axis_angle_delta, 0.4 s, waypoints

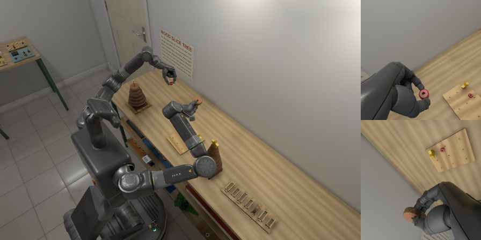R 551 -56 382, 96 27 0, 0 0 -100, 8, tips 15 35 125, 24 59 125, 7 58 126, -10 43 56, -22 42 51. L 574 193 366, -11 -39 -91, -97 26 0, 8, tips 16 -30 124, 16 -63 124, 7 -44 67, -10 -41 61, -21 -40 54. Base. Camera -74 -684 1253, 42 51 -75, 77 -64 0

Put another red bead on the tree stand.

right position: 0.0 0.2 0.0; rotation: -0.98 -0.17 -0.11 0.1; gripper: 0.0; thumb: 0.2 1.6 -0.5; index: -0.2 -0.7 -0.2; middle: -0.1 -0.9 -0.4; ring: 0.0 0.0 0.0; little: 0.1 -0.1 0.0
left position: 0.0 0.2 0.0; rotation: -0.98 -0.22 -0.03 0.2; gripper: 0.0; thumb: 0.0 -0.3 -0.1; index: 0.0 0.3 -0.1; middle: 0.0 0.0 0.0; ring: 0.0 0.0 0.0; little: 0.0 0.0 0.0
base: -3.2 11.2 0.1
